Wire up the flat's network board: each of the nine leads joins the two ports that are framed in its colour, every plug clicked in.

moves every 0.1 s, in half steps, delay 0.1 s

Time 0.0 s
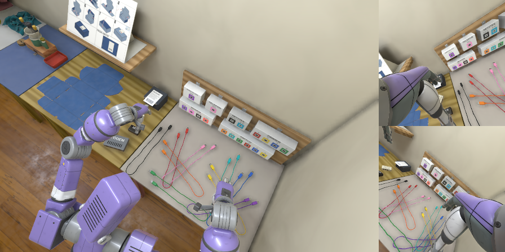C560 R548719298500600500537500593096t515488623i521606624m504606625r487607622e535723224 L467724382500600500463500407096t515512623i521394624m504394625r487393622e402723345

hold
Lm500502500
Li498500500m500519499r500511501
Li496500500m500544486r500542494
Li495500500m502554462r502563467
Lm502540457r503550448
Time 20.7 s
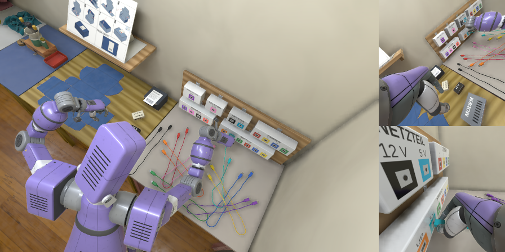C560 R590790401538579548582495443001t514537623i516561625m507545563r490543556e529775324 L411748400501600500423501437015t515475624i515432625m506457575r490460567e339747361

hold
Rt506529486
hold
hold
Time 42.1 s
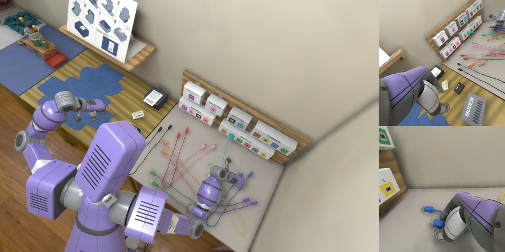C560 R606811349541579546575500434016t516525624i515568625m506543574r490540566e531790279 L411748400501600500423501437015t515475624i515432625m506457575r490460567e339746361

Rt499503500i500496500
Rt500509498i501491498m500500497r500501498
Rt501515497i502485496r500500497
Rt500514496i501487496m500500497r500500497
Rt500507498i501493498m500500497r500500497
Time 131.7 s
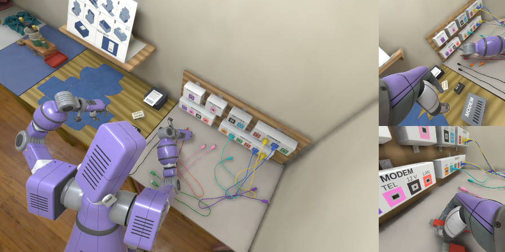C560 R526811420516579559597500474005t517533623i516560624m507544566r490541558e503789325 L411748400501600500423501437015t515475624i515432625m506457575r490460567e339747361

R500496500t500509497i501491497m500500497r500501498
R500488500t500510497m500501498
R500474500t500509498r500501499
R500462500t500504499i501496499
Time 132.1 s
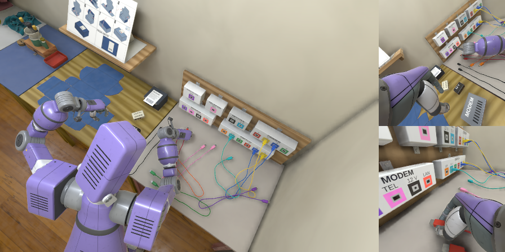C560 R526809420515579559597500474004t516533623i516560624m507545563r490542556e503788326 L411748400501600500423500437015t515475624i515432625m506457575r490460567e339747361

R500452500t500502500i501497500
R501454502m499500501
R501468502t500504499i500496499r500500501
Rt500505499i500495499
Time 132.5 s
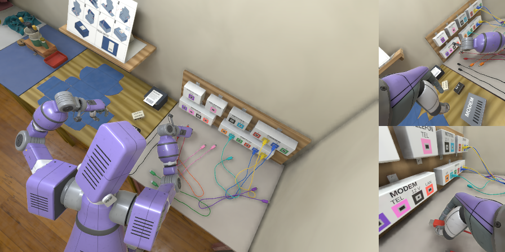C560 R526800420515579559597500474005t516533624i516560625m506545563r490543556e504786328 L411748400501600500423501437015t515475624i515432625m506457575r490460567e339747361

hold
hold
Rt501505499i501494498
hold
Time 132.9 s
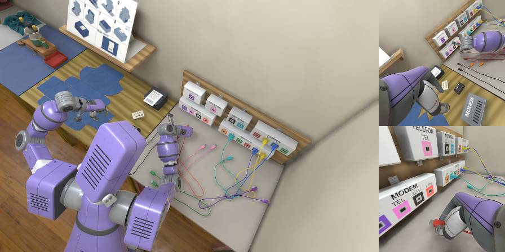C560 R526800420515579559597500474005t516533624i516560625m506545564r490543557e504786328 L411748400501600500423501437015t515475624i515432625m506457575r490460567e339747361

R498500501
hold
hold
hold
R513484498t501510497i501491497
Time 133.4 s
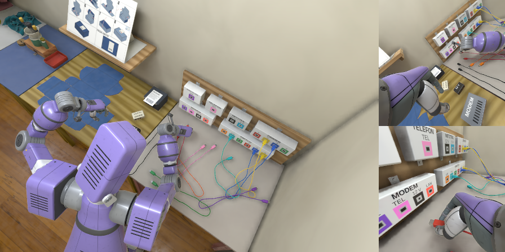C560 R526800421516579559597500474005t516533624i516560625m506545564r490543557e504786328 L411748400501600500423501437015t515475624i515432625m506457575r490460567e339747361

R531468492501502502500t501511497i501490497r500500499
R560460480500506503500e538488497
R583466470499510506500m500500499e547488490
R600470463499510506500e552488483
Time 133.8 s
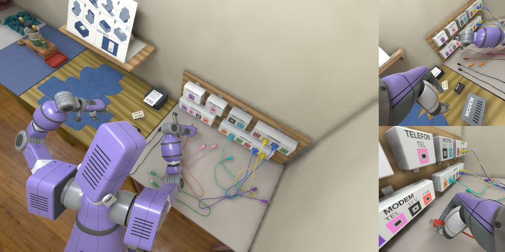C560 R537793417516579559596502471004t516534624i516560625m506545563r490543556e510784327 L411748400501600500423501437015t515475624i515432625m506457575r490460567e339747361

R599478458498510504500e549492478
R596484455498510501500e548494474
R597488452500512500500
R597488450500512500500
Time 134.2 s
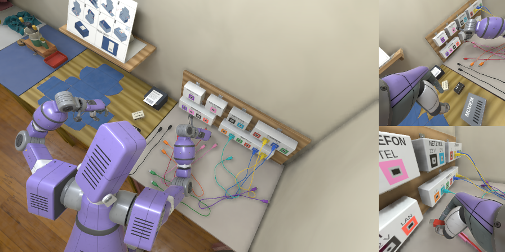C560 R558789408519580557593504463004t516534624i516560625m506545563r490543556e520783322 L411748400501600500423501437015t515475624i515432625m506457575r490460567e339747361

R594490449500512500500
R594494445500512500500
R594496442499512498500e544492462
R593498440499512498500e543490460
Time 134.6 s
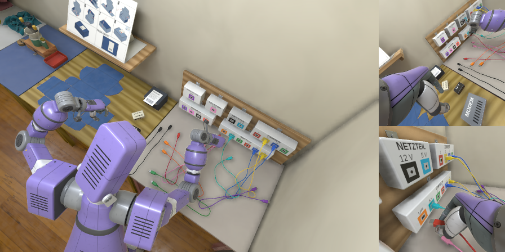C560 R577788397524580555590504456004t516534624i516560625m506545563r490543556e528782315 L411748400501600500423501437015t515475624i515432625m506457575r490460567e339747361

R590500440497512500500e537490462
R590502440497512500500e534490465
R588504441498512497500e530488467
R586508451498512497500e526486475
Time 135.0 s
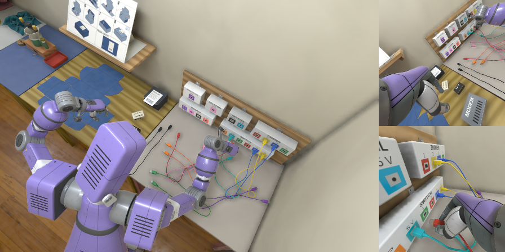C560 R596788384529581552586502449004t516534624i516560625m506545563r490543556e536780308 L411748400501600500423501437015t515475624i515432625m506457575r490460567e339747361

R576508465499510498500
R557512490
R542510506499504498500
R522508509
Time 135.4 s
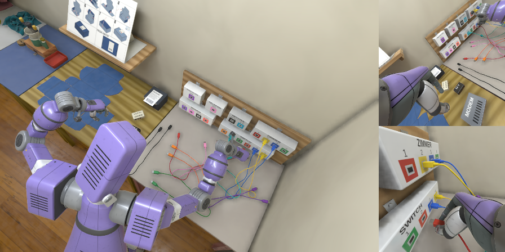C560 R609790381532581549583502444004t516534624i516560625m506545563r490543556e539776308 L411748400501600500423501437015t515475624i515432625m506457575r490460567e339747361

hold
hold
hold
R500500500
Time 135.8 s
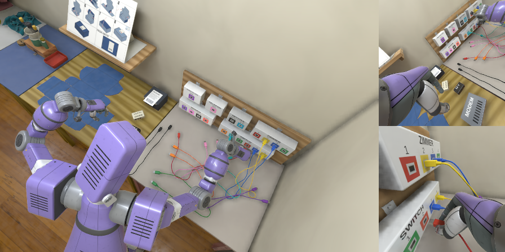C560 R610791381532581549583501444004t516534624i516560625m506545563r490543556e539776309 L411748400501600500423501437015t515475624i515432625m506457575r490460567e339747361

hold
hold
hold
hold
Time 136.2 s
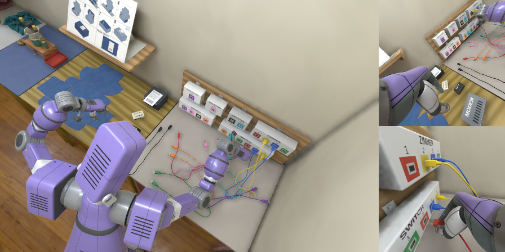C560 R610791381532581549583501444004t516534624i516560625m506545563r490543556e539776309 L411748400501600500423501437015t515475624i515432625m506457575r490460567e339747361

hold
R502498503497498500500
R503496508495496496500
R504496509494494495500
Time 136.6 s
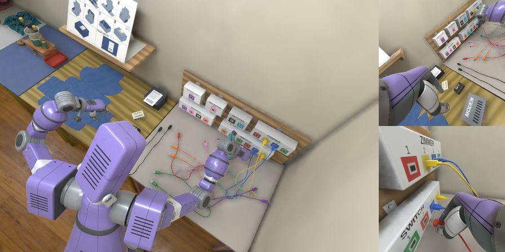C560 R610790382532582548583499445004t516534624i516560625m506545563r490543556e539775309 L411748400501600500423501437015t515475624i515432625m506457575r490460567e339747361

R504496509494494495500
R506498508
R505500506
R503500508
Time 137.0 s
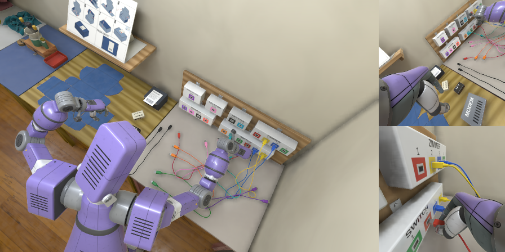C560 R611790383533582546585496447004t516534624i516560625m506545563r490543556e540774310 L411748400501600500423501437015t515475624i515432625m506457575r490460567e339747361

R503500508
R505500506
R505500506
hold
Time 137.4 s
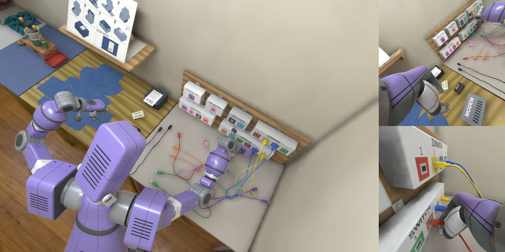C560 R612790385533582546585496447004t516534624i516560625m506545563r490543556e539773312 L411748400501600500423501437015t515475624i515432625m506457575r490460567e339747361

hold
Rt500512496i502486495
Rt501515495i503484494
Rt501518494i503481493
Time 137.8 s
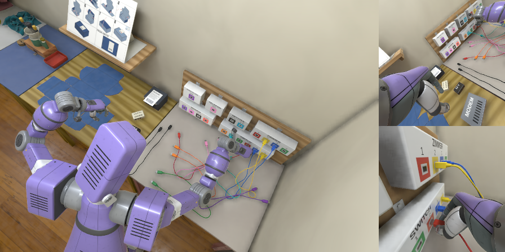C560 R612790385533582546585496447003t516534624i516559625m506545563r490543556e539773312 L411748400501600500423501437015t515475624i515432625m506457575r490460567e339747361

Rt502520492i504479491
Rt502523491i504477490
Rt502524490i504476489
Rt502523491
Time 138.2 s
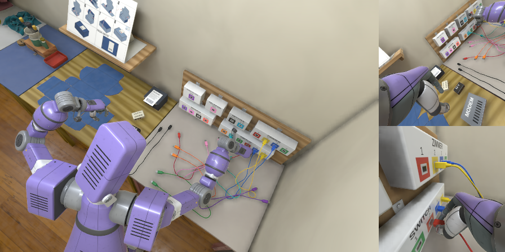C560 R612790385533582546585496447003t516535624i519559625m506545563r490543556e539773312 L411748400501600500423501437015t515475624i515432625m506457575r490460567e339747361

hold
hold
R499500508
R500500513t503528488i502471485
R500500517500498500500t504529487i503470484
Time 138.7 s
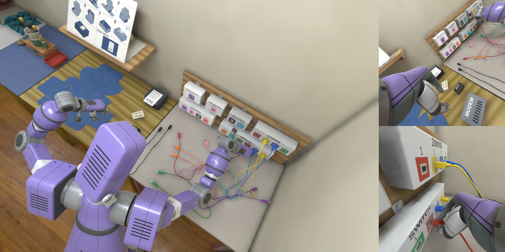C560 R612790385533582546584496447002t516535624i519559625m506545563r490543556e539773313 L411748400501600500423501437015t515475624i515432625m506457575r490460567e339747361

R502500519
R503502518
R505500516
hold
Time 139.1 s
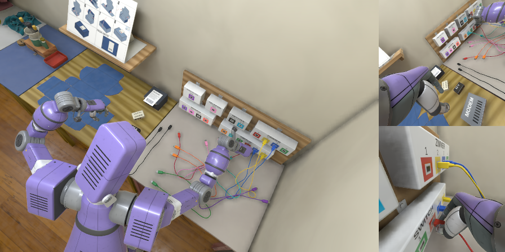C560 R613790386533583546585496447002t516535624i516559625m506545563r490543556e539772315 L411748400501600500423501437015t515475624i515432625m506457575r490460567e339747361

hold
hold
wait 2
R499502506t503515495i503484494
R496502501t501500500i500499500
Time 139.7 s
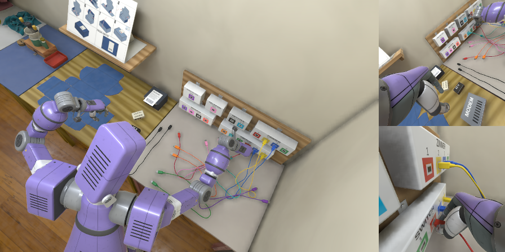C560 R613790386533583546585496447002t515535624i516560625m506545563r490543556e539772315 L411748400501600500423501437015t515475624i515432625m506457575r490460567e339747361

R497502500t500499500i500501500
R498502501502500499500t499498500i500501500
R495506494509500496500t499498500i500500499
R492510486520500490500t500497500i500501500
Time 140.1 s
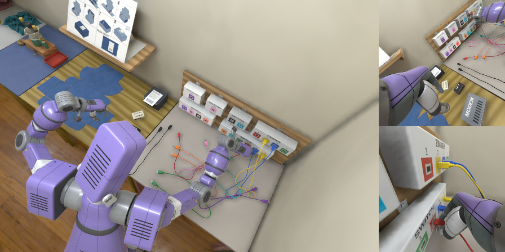C560 R612790386534581548585496447006t515533624i515563625m506545563r490543556e539773313 L411748400501600500423501436015t515475624i515432625m506457575r490460567e339747361

R492512479526500488500
R492510479526502488500i500501500
R493510480526502488500t500498500m500499504r500499504e490532450
R492510483524502489500t500498500m500499505r500498505
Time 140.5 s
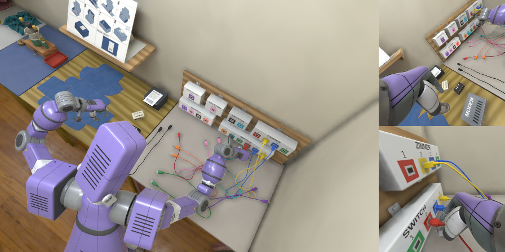C560 R611792383541567562584499446009t515530624i515564625m506544563r490542557e537781302 L411748400501600500423501437015t515475624i515432625m506457575r490460567e339747361

R496506488515500494500i500501500m500500503r500498506
R498504494506500498500m500500506r500499505
Rr500499504
R500500500m500501504r500500503
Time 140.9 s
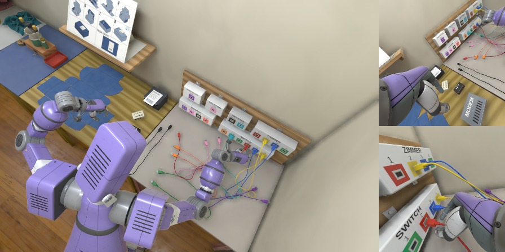C560 R610792381543562566584500446011t515529624i515566625m506543570r490540564e536784298 L411748400501600500423501437015t515475624i515432625m506457575r490460567e339747361

Rt500499501m500500502
Rm500500502
Rm500500502
Rm500500502
hold
R498498504
R496494505t500504500i499498500
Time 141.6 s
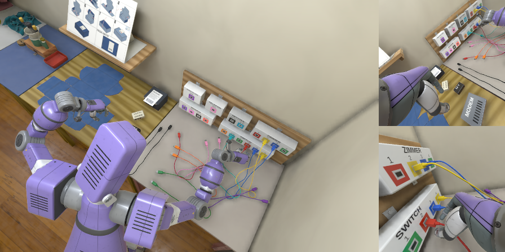C560 R610792381543562566584500446012t515528625i515565625m506544574r490541566e536784298 L411748400501600500423501437015t515475624i515432625m506457575r490460567e339747361

Rt500506500i500496500
Rt500506500i500496500
Rt500506500i500495500
Rt500505499i500496500
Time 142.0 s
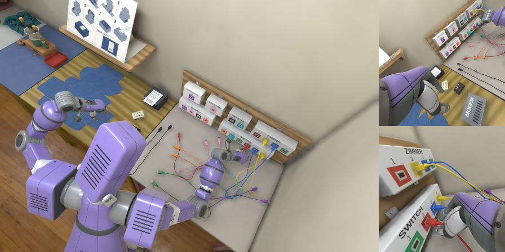C560 R610792382543562566584500446004t515534625i515562625m506544574r490541566e536784299 L411748400501600500423501437015t515475624i515432625m506457575r490460567e339747361

Rt500505500i501495500
Rt500503500i501495500
Rt500499500i500495500
Rt500502499i500499499
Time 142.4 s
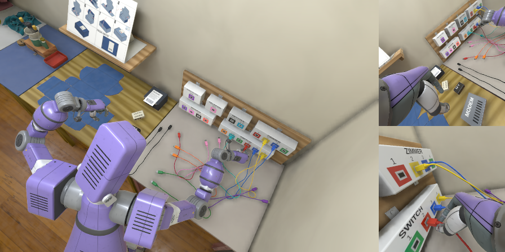C560 R610792382543562566584500446000t515537625i516557626m506544574r490541566e536784299 L411748400501600500423501437015t515475624i515432625m506457575r490460567e339747361

Rt502514496i502490496m500500499r500500499
Rt503525490i504481491m500500497r500500497
Rt503529487i505474487
Rm500500497r500500497
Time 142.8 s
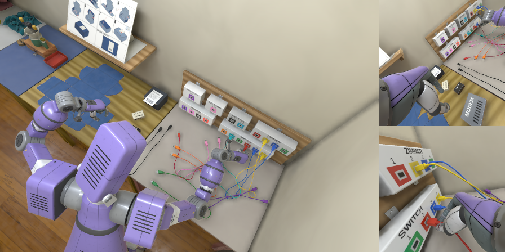C560 R610792382543562566584500446000t515540624i516555625m506544572r490541564e536784299 L411748400501600500423500437015t515475624i515432625m506457575r490460567e339747361

Rt503523490i504478490m500500497r500500497
Rt502515494i503486494m500500497
Rt503507497i501493497m500500497r500500497
Rm500500497
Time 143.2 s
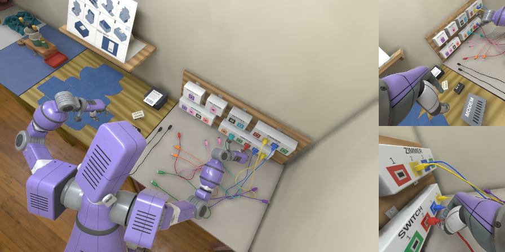C560 R610792382543562566584500446000t513544622i518552624m506544569r490541560e535784299 L411748400501600500423501437015t515475624i515432625m506457575r490460567e339747361

R503500500t502500502i499500502m500500506r500500506
Rt502500502
R504500502t502502501i500497500
R506500508t502505498i501493498
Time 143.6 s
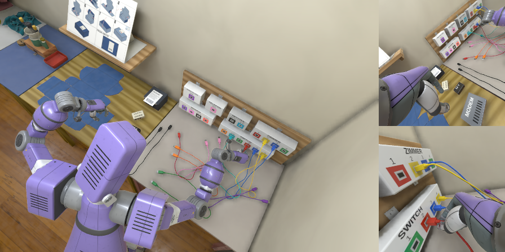C560 R610792382543562566584500446000t514542625i516553626m506544573r490540565e536784299 L411748400501600500423501437015t515475624i515432625m506457575r490460567e339747361

R506500511t503517493i503483493m500500498r500500498
R504500515t504526488i505474487m500500497r500500497
R504500519t505529486i506472485m500500497r500500497
R506498521m500500497r500500497
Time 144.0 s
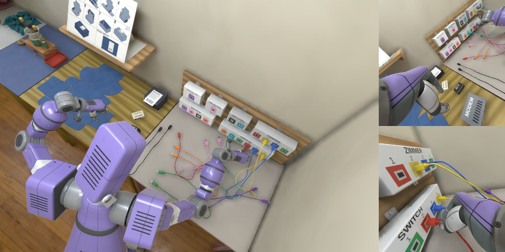C560 R611792382543562566584500445000t513543624i517551625m506544572r490541564e536783300 L411748400501600500423501437015t515475624i515432625m506457575r490460567e339747361

Rt506527487m500500497r500500497
R503496518m500500497r500500497
Rm500500497r500500497
Rm500500497r500501497
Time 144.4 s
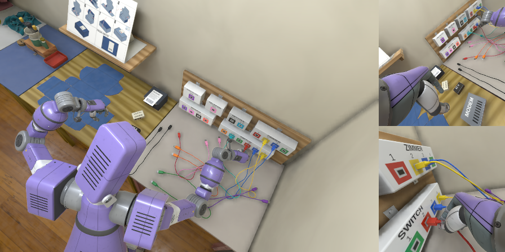C560 R611793383543563565583500445000t511544623i517551625m506544568r490541560e535783301 L411748400501600500423501437015t515475624i515432625m506457575r490460567e339747361

Rm500500497
Rm500500497r500501498
Rm500501498r500501499
Rm500501498
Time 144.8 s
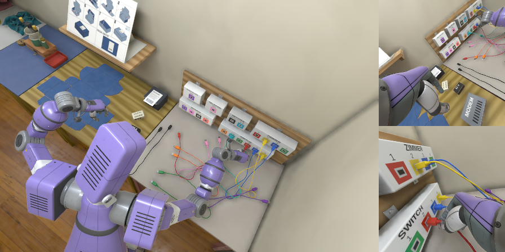C560 R611793383543563565583500445000t511544623i517551626m506545563r490542556e535783301 L411748400501600500423501437015t515475624i515432625m506457575r490460567e339747361

Rr500501499
R504494519
R504494522
R504494522
hold
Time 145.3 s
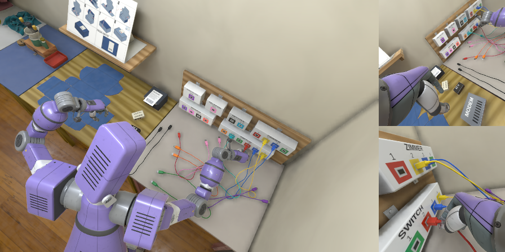C560 R611793383543563565583500445000t510545623i517551625m506545563r490543556e535783302 L411748400501600500423501437015t515475624i515432625m506457575r490460567e339747361

hold
hold
hold
R500494510
R498494504t508525488
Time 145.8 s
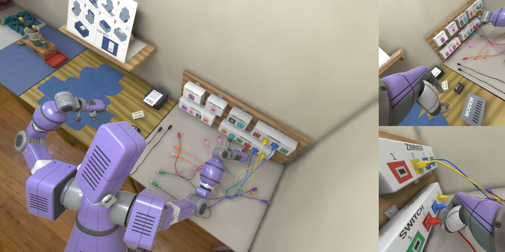C560 R611793383543563565583500445000t510545623i517551625m506545563r490543556e535783302 L411748400501600500423501437015t515475624i515432625m506457575r490460567e339747361

Rt507515493i504482491m500499503r500499502
R499494506t505496499i500501498m500499506r500499505
R499494506t505482501i499515500m500499510r500498509
Rt504480501i498517500r500498508
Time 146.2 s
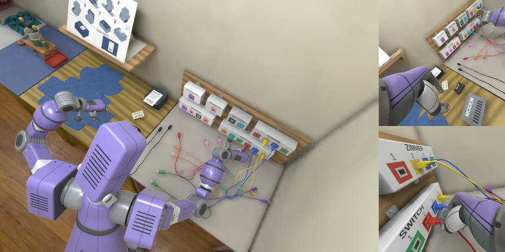C560 R611793383543562566584500445000t512543623i516554625m506544567r490542559e535783301 L411748400501600500423501436015t515475624i515432625m506457575r490460567e339747361

Rt502485501i499517500m500500505
Rt500494501i499512500
Ri500502500
Ri500498500
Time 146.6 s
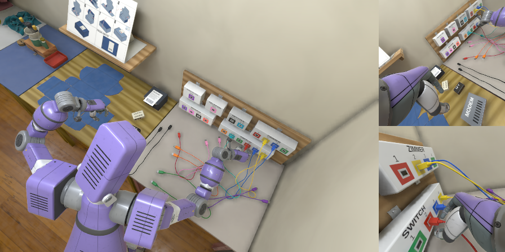C560 R611792384543562566584500446018t515525624i515572625m507544574r490540566e535783301 L411748400501600500423500436015t515475624i515432625m506457575r490460567e339747361

Ri500496501
R498498497
R489486486
R474472475499496498500
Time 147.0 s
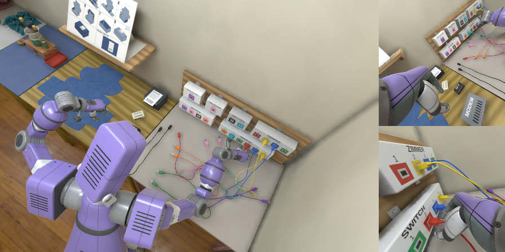C560 R610792383543562566584500446016t515525625i515569626m507544574r490540566e535783300 L411748400501600500423500437015t515475624i515432625m506457575r490460567e339747361

R448456477498486497500e506508455
R426452491496476498500e507506452
R415464514493466498500e504504465
R415486534493462498500e500504480
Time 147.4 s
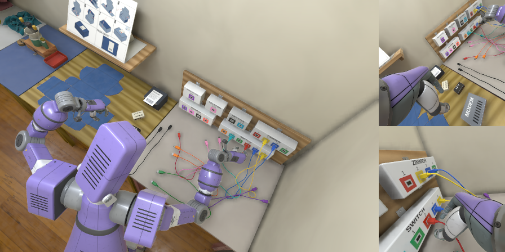C560 R599783380536562570590497456016t515525625i515569626m507544574r490540566e536785292 L411748400501600500423501437015t515475624i515432625m506457575r490460567e339747361

R419510546493460500500
R426524551492460503500
R431544554492460503500
R440558553492464506500
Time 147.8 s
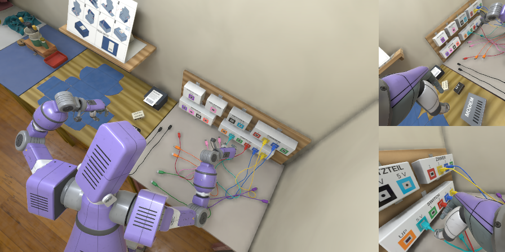C560 R582786389516566573598496482016t515525625i515569626m507544574r490540566e535786291 L411748400501600500423500437015t515475624i515432625m506457575r490460567e339747361

R450572547492470506500e494504505
R469568538495480506500
R485558526498488504500
R493544520500494503500
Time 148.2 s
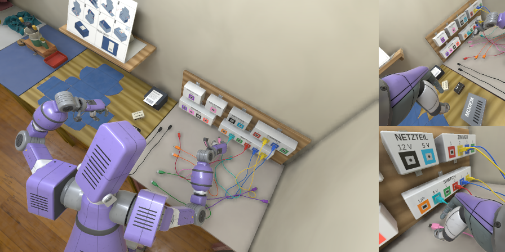C560 R572798398501570571600499500016t515525625i515569626m507544574r490540566e534787292 L411748400501600500423501437015t515475624i515432625m506457575r490460567e339747361

R498524511
R499510506
hold
hold
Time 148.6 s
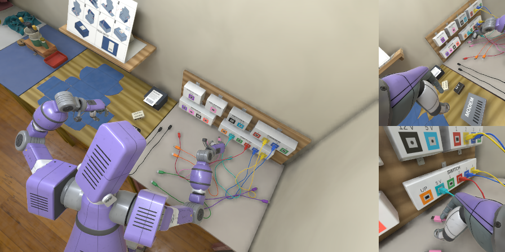C560 R571804401498570571600500503016t515525625i515569626m507544574r490540566e532788293 L411748400501600500423501437015t515475624i515432625m506457575r490460567e339747361

hold
hold
R514500505497500500500
R527502510
R536508515497502500500
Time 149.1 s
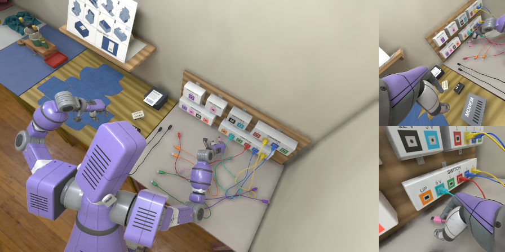C560 R574804402498571570600500503016t515525625i515569626m507544574r490540566e533787295 L411748400501600500423501437015t515475624i515432625m506457575r490460567e339747361

R535516516
R523520518
R512524516498500501500
R505520514
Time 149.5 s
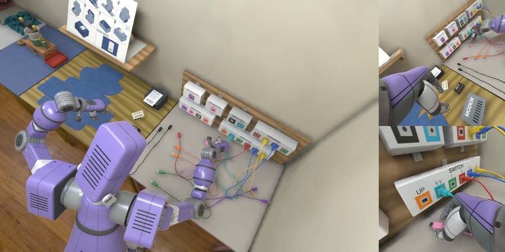C560 R579808405499571570600500502016t515525625i515568626m507544574r490540566e533786299 L411748400501600500423501437015t515475624i515432625m506457575r490460567e339747361

R504516509i500500499
Rm499500501
R501506502
hold
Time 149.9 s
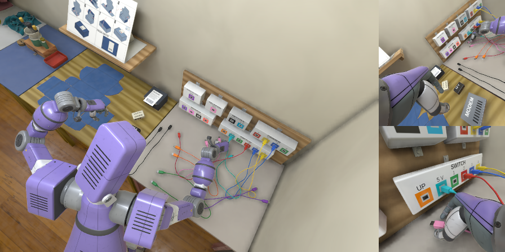C560 R579810406499572570600500501016t515525625i515568625m506544575r490540566e532786300 L411748400501600500423501437015t515475624i515432625m506457575r490460567e339747361

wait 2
R500508500
R500510500t500504500i500499501
R500510500498498501500t500506500i500497501
Rt500506499i500496500
